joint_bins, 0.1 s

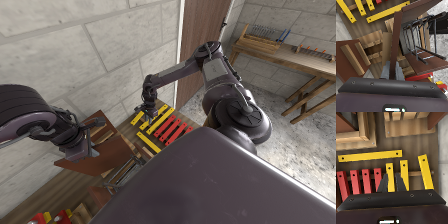R joints 90 59 -121 94 -50 10 35, 460 -286 115, -1 26 -97, 100 0 -1, 21. L joints 118 15 -111 109 -69 22 69, 407 15 318, -1 1 -100, -92 40 1, 12. Torso joints 786. Base. Camera 104 -59 756, 38 -46 -80, -77 -64 0

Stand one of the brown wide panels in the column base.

128 128 128 128 128 128 128 48 126 127 131 133 127 125 150 1 128 128 128 128
